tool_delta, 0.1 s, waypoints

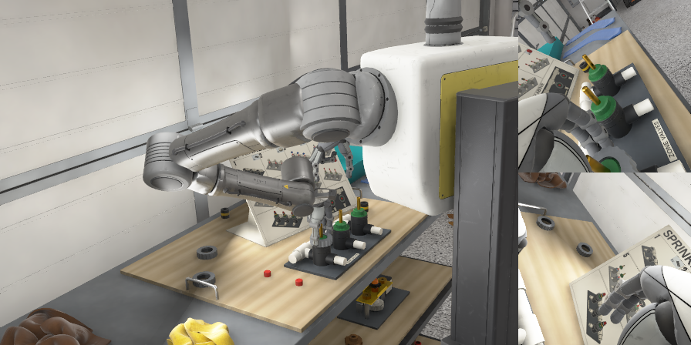R 176 540 1632, 0 100 0, -100 0 3, 76, tips 11 5 134, 26 97 136, 7 97 136, -11 43 71. L 119 645 1436, 0 100 0, -40 0 -91, 53, tips 13 -15 134, 26 -83 135, 7 -85 135, -11 -47 60. Base. Camera 741, -2 30 95, 100 7 0

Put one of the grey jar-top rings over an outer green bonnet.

R500500500500500500499t500501500i500499500m500501500r500500500 L500501501500500499485t496479496i499511499m500511498r500500500 B500500499
